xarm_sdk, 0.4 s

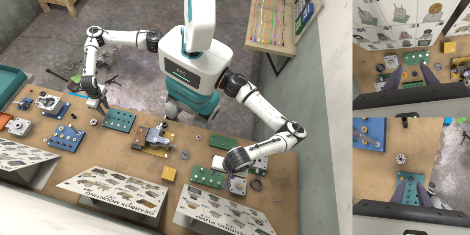R 442 -319 99, 0 0 -100, -94 -35 0, 37. L 400 400 213, 0 0 -100, 35 -94 0, 60. Base. Camera 674 333 1090, -39 -26 -88, -58 81 2
right.set_servo_cartesian([442.0, -318.9, 98.9, 179.9, 0.2, -69.6])
right.set_gripper_position(249)
left.set_servo_cartesian([400.2, 400.1, 212.6, 179.9, -0.1, 20.4])
left.set_gripper_position(398)
base.move(0.0, 0.0, 0.0)

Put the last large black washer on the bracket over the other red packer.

right.set_servo_cartesian([442.7, -318.5, 72.3, 179.9, 0.0, -69.7])
left.set_servo_cartesian([400.2, 400.0, 212.5, 180.0, -0.1, 20.4])
